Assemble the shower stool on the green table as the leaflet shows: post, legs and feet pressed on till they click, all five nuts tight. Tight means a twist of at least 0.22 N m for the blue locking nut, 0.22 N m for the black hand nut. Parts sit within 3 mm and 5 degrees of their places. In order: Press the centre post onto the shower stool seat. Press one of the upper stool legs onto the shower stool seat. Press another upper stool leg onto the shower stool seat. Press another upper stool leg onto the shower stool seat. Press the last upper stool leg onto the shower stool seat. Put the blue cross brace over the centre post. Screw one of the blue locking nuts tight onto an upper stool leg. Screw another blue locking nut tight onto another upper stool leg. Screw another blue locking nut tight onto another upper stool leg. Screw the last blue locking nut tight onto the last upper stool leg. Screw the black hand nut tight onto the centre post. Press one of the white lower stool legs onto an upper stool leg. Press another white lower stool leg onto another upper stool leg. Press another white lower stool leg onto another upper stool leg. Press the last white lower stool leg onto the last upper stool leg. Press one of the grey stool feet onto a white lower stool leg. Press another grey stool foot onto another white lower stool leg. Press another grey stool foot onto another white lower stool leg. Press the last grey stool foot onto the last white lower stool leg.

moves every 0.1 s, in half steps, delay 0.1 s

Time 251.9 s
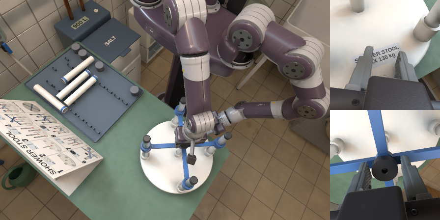C565 R537696306500600499600500508048e520594357 L555734330420553472467500595036e627642328

hold
hold
hold
R497500501500500500482
hold
hold
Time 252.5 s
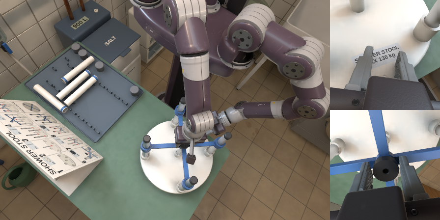C565 R536696306500600499600500508037e519594357 L555734330420553472467500595036e627642328

hold
R497498501500526500500
R498498499500570500500
R498498499500600500490
R497498501500610500500
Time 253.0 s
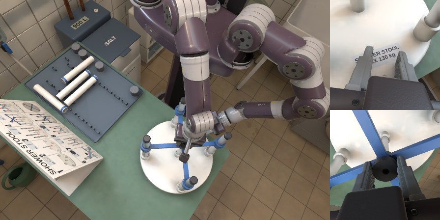C565 R536696306500600500599500485037e519594357 L555734330420553472467500595036e627642328

R497498501500612500500
R497498501500614500500
R497498501500612500500
R497498501500612500500
R497498501500612500500
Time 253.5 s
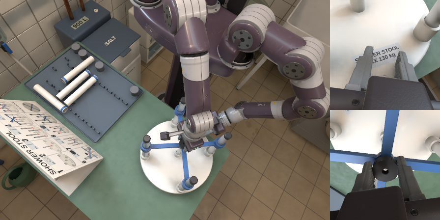C565 R537696306500600499538499408037e519594357 L555734330420553472467500595036e627642328

R497498501500614500500
R497498501500614500500
R497498501500612500500
R497498503500612500500
R497498503500612500500
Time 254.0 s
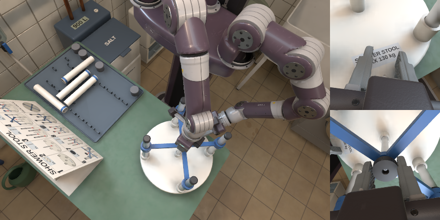C565 R537696306501600499432500427037e519594357 L555734330420553472467500595036e627642328

R497498503500612500500
R497498503500614500500
R498498504502612501500
R498498504502612501500
R498498504500612500500
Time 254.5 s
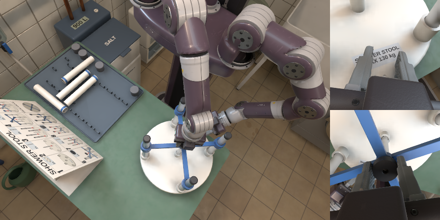C565 R536696306500600499402501521037e519594357 L555734330420553472467500595036e627642328

R498498504500612500500
R499498502500612500500
R499498502500614500500
R499498502500612500500
R499498502500612500500
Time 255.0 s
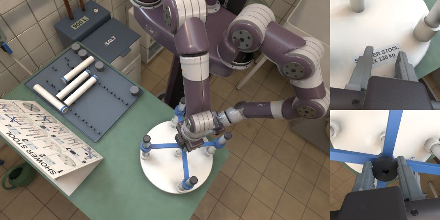C565 R536696306500600499468501595037e519594357 L555734330420553472467500595036e627642328

R499498502500612500500
R499496502500612500500
R499496502500614500500
R499496502500612500500
R500496500500588500500
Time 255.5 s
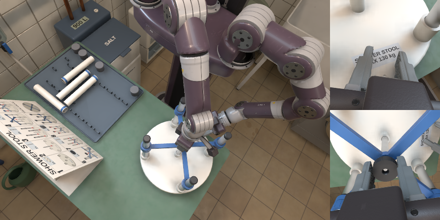C565 R536696306500600499565501576037e519594357 L555734330420553472467500595036e627642328

R500496500500544500500
R500496500500512500500
hold
hold
R499496502500500500511
hold
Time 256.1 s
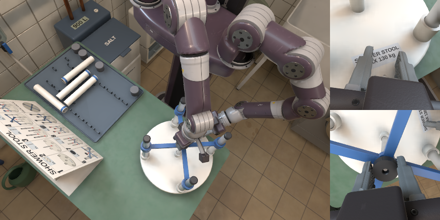C565 R536696306500600499585500553037e520594357 L555734330420553472467500595036e627642328

hold
R497500501
R497500501500474500500
R497500501500432500500
R499500502500400500500
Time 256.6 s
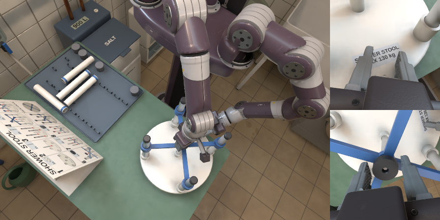C565 R536696306500600499584500555048e520594357 L555734330420553472467500595036e627642328

R499500502500388500500
R497500501500388500500
R498500499500388500500
R498498499500386500500
R500498500502386501500
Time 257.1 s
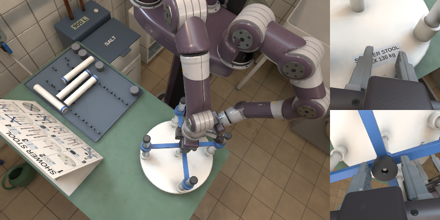C565 R536696306500600499496501600048e520594357 L555734330420553472467500595036e627642328

R499500502502388501500
R499500502501388498500
R497500501501388498500
R497498501500388500500
R497498501500388500500
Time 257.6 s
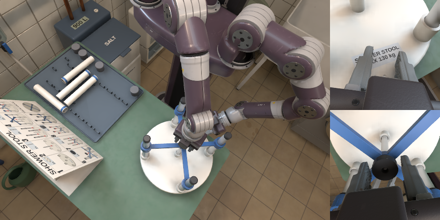C565 R536696306500600499412501548048e519594357 L555734330420553472467500595036e627642328

R499500502500388500500
R500500500500388500500
R500500500500388500500
R498498499500388500500
R497498501500388500500
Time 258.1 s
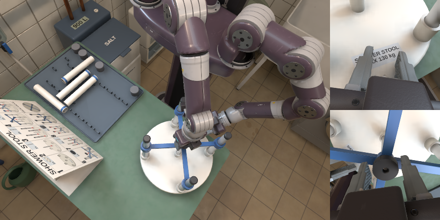C565 R536696306500600499409500458048e519594357 L555734330420553472467500595036e627642328

R497500501500388500500
R499500502500388500500
R499500502500388500500
R499498502500388500500
R497498501500388500500
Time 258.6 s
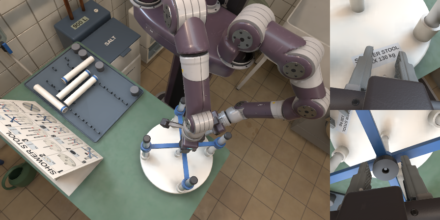C565 R536696306501600500500500400048e519594357 L555734330420553472467500595036e627642328

R498498499498388499500
R498500499498388499500
R499500502500388500500
R499500502500388500500
R499498502500388500500
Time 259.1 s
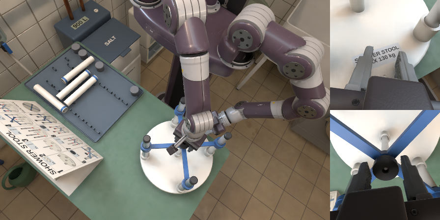C565 R536696306500600499586499449048e519594357 L555734330420553472467500595036e627642328

R497498501500412500500
R497500501500456500500
hold
hold
R500498500
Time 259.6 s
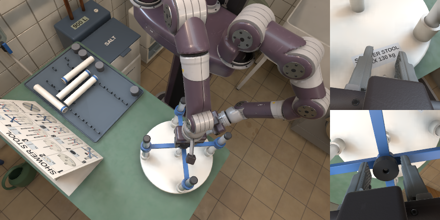C565 R536696306500600500600500508048e520594357 L555734330420553472467500595036e627642328

R500498500500500500482
hold
hold
hold
R497500501500526500500
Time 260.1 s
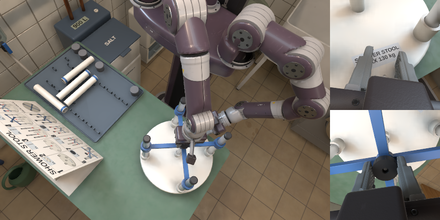C565 R536696306500600500600500508037e520594357 L555734330420553472467500595036e627642328

R497500501500570500500
R497500501500600500490
R497500501500610500500
R497500501500614500500
R497500501500612500500
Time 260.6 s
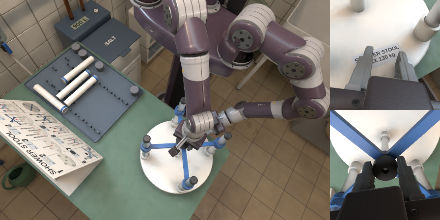C565 R536696306500600500579499439037e519594357 L555734330420553472467500595036e627642328

R497500501500612500500
R497500501500612500500
R497500501500612500500
R497500501500612500500
R497500501500612500500
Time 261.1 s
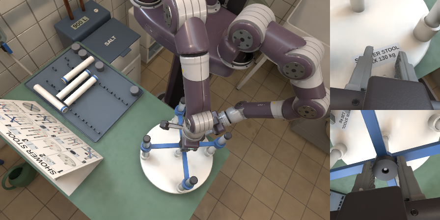C565 R536696306501600499487499401037e519594357 L555734330420553472467500595036e627642328

R497500501500612500500
R497500501500612500500
R497500501500612500500
R497500501500612500500
R497500501500612500500
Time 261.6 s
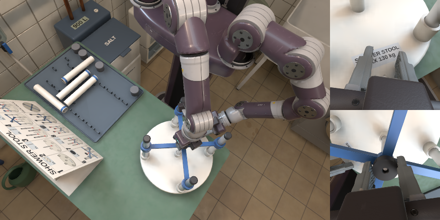C565 R536696306501600499408500460037e519593357 L555734330420553472467500595036e627642328

R499500502500612500500
R499500502502612501500
R499500502502612501500
R499500502500614500500
R499500502500614500500
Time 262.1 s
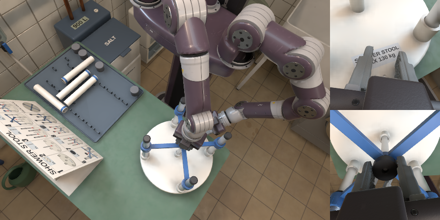C565 R536696306500600499413501549037e520594357 L555734330420553472467500595036e627642328

R499500502500612500500
R499500502500612500500
R499500502500614500500
R499500502500614500500
R499500502500612500500
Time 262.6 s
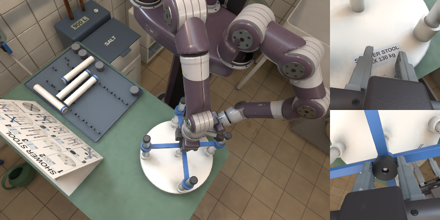C565 R536696306500600499498501600037e520594357 L555734330420553472467500595036e627642328

R499500502500612500500
R499500502500612500500
R499500502500588500500
R497500501500544500500
R497500501500512500500
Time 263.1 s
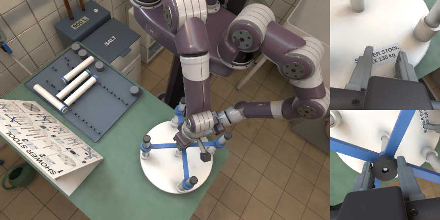C565 R536696306500600499584500555037e520594357 L555734330420553472467500595036e627642328

hold
hold
R499500502500500500511
hold
hold
R498498499
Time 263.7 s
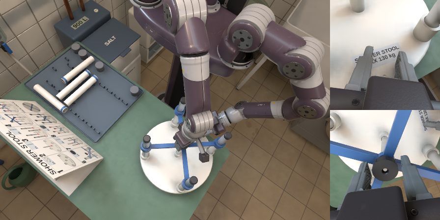C565 R536696307500600499585500553048e520594357 L555734330420553472467500595036e627642328

R498498499500474500500
R498500499500430500500
R500500500500400500500
R499498502500390500500
R497498501500388500500
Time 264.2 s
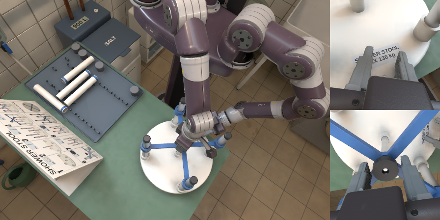C565 R536697306500600499555501584048e520594357 L555734330420553472467500595036e627642328

R497498501500388500500
R498500499500386500500
R500500500500388500500
R499500502502388501500
R499498502502388501500
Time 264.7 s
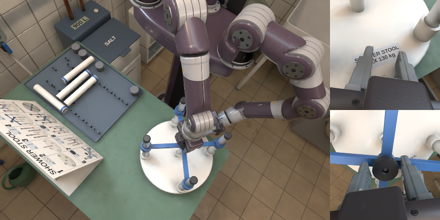C565 R536696306500600499456501590048e520594357 L555734330420553472467500595036e627642328

R497498501500388500500
R497500501501388498500
R497500501500386500500
R500500500500388500500
R500498500500388500500
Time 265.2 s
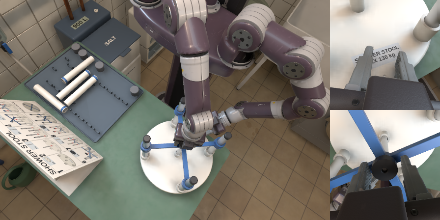C565 R536696306500600499400500508048e519594357 L555734330420553472467500595036e627642328

R499500502500388500500
R497498501500388500500
R497500501500388500500
R498500499500388500500
R499500502500388500500
